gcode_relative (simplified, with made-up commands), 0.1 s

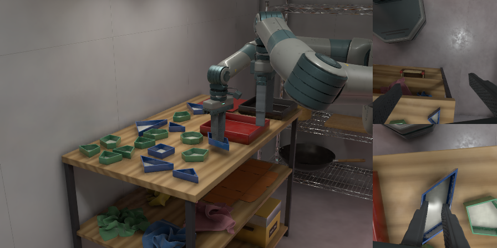R 646 15 49, 0 1 -100, 43 90 1, 26. L 419 320 267, 0 0 -100, 0 100 0, 128. Base. Camera 234 1479 637, 33 -89 -33, -94 -34 -1

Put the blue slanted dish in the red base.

T1 G91 G1 X-2.1 Y-15.6 Z10.7 A-0.1 B0.1 C1.6 S33.7
